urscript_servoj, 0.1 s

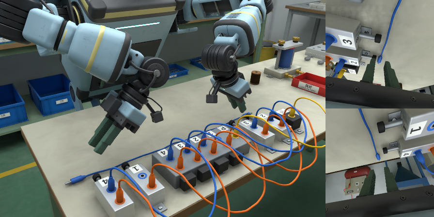R joints 142 31 -123 104 85 -106 -23, 503 -309 884, -1 -70 -71, 100 -2 0, 22. L joints 137 14 -117 93 95 -97 -18, 514 156 855, 1 53 -85, -100 3 1, 22. Torso joints 340. Base. Camera 1040 -511 1274, -72 51 -47, 58 82 1
servoj([2.4721, 0.5491, -2.1535, 1.8169, 1.4836, -1.8517, -0.3980]) # right
rq_move(203) # right
servoj([2.3923, 0.2491, -2.0472, 1.6235, 1.6579, -1.6944, -0.3159]) # left
rq_move(205) # left
set_torso([0.340])
set_base([0.000, 0.000, 0.0000])

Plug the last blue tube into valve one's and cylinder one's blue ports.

servoj([2.4403, 0.5464, -2.1599, 1.8117, 1.4618, -1.8317, -0.3825]) # right
servoj([2.3468, 0.2444, -2.0643, 1.6137, 1.6202, -1.6627, -0.3006]) # left
set_base([0.000, 0.000, 0.0001])
